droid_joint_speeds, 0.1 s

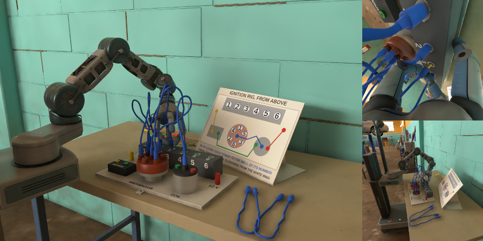R joints -22 31 46 91 68 51 -20, 480 -201 99, -47 -52 -71, 75 -66 -1, 9, tips 0 -13 155, 98 0 155, 0 15 156, -97 0 156. Torso joints 576. Base. Camera -415 -1076 529, 71 65 -27, 67 -74 -2

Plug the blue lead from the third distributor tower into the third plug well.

[0.00, -0.01, 0.03, -0.01, -0.01, 0.00, 0.02, 1.00, 0.000, 0.000, 0.000, 0.000, 0.000, 0.000, 0.000, 0.000, 0.000, 0.000, 0.000, 0.000, 0.000, 0.000, 0.000, 0.00]
